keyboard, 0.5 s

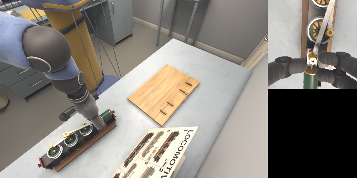R -178 516 243, 1 100 2, -66 -1 75, 15, tips 0 -20 159, 15 18 161, -15 17 160. Camera 633, -3 79 61, 100 3 0

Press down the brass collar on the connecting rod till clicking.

> a8 r15 w4 k1
